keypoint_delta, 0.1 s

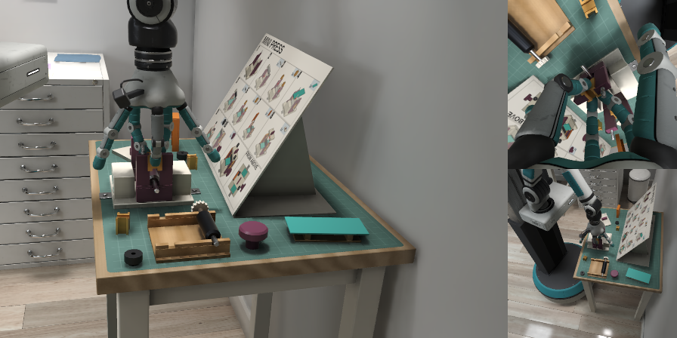R -148 317 875, 2 100 -1, -29 1 96, 16, tips 0 -16 146, 92 -30 144, 10 13 146, -10 13 146, -99 -33 140. Base. Camera 411, 3 35 94, 100 -7 0

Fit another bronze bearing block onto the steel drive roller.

R501505500495500514504499485t500516491i500500500m498487493r502487493l499500500 B500500500
